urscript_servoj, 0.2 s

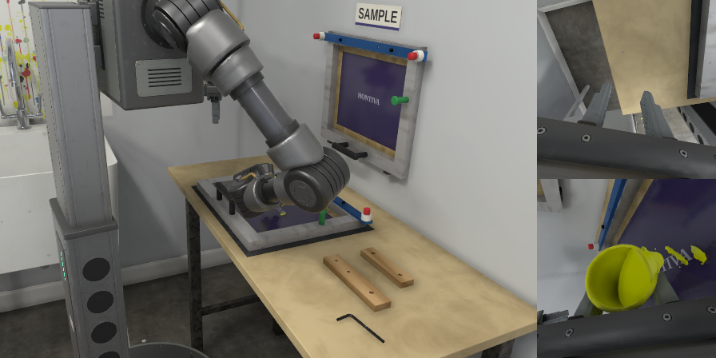R joints 34 33 -112 110 50 -31 -75, 398 -53 62, 69 58 -43, -12 -49 -86, 50. L joints 90 53 -110 124 -73 -12 129, 400 340 171, 0 0 -100, -50 -87 0, 40. Torso joints 878. Base. Camera -286 -1127 602, 49 79 -37, 86 -51 3
servoj([0.5858, 0.5806, -1.9625, 1.9254, 0.8739, -0.5465, -1.3083]) # right
rq_move(139) # right
servoj([1.5626, 0.9325, -1.9209, 2.1673, -1.2751, -0.2055, 2.2512]) # left
rq_move(161) # left
set_torso([0.878])
set_base([0.000, 0.000, 0.0000])

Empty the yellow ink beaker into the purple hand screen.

servoj([0.5730, 0.5895, -1.9406, 1.9359, 0.8726, -0.5335, -1.2049]) # right
rq_move(148) # right
servoj([1.5624, 0.9324, -1.9212, 2.1683, -1.2752, -0.2064, 2.2521]) # left
